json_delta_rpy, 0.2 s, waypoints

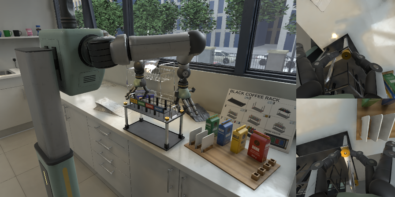R 547 -279 203, 0 0 -100, -16 -99 0, 18, tips 0 -19 144, 23 98 133, 0 16 145, -23 98 133. L 537 79 203, 1 1 -100, 83 -56 0, 32, tips 0 25 144, 23 -102 130, 0 -25 146, -23 -99 132. Base. Camera -325 -874 661, 66 67 -34, 71 -71 -2

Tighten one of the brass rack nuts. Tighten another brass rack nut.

{"right": {"position": {"x": 0.6, "y": -0.1, "z": 1.0}, "rotation": {"roll": -0.3, "pitch": -0.3, "yaw": -27.5}, "grip": 0.01, "thumb": {"thumb_x": 0.0, "thumb_y": 11.6, "thumb_z": -4.2}, "index": {"index_x": 0.0, "index_y": -5.8, "index_z": 4.2}, "middle": {"middle_x": 0.0, "middle_y": -15.9, "middle_z": -6.4}, "ring": {"ring_x": 0.0, "ring_y": -6.0, "ring_z": 5.0}}, "left": {"position": {"x": -0.1, "y": -0.1, "z": 0.1}, "grip": 0.26, "thumb": {"thumb_x": 0.0, "thumb_y": 0.5, "thumb_z": 0.0}, "index": {"index_x": 0.0, "index_y": -1.1, "index_z": -0.2}, "middle": {"middle_x": 0.0, "middle_y": -0.4, "middle_z": -0.1}, "ring": {"ring_x": 0.0, "ring_y": -3.4, "ring_z": -3.3}}, "base": {"forward": 0.0, "left": -0.1, "turn_left": 0.0}}
